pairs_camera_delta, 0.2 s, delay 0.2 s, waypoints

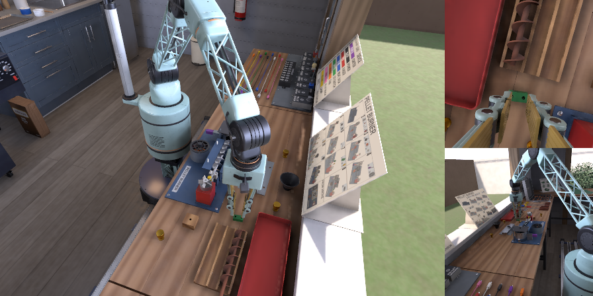R 57 214 914, -4 75 66, -98 -16 12, 26. Base. Camera 823, 3 -75 -66

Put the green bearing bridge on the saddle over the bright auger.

position x=+1 y=+7 z=+2 rotation rx=+0.3 ry=+0.6 rz=-0.3 grip=+1 | base forward=-1 left=+0 turn_left=+0.0
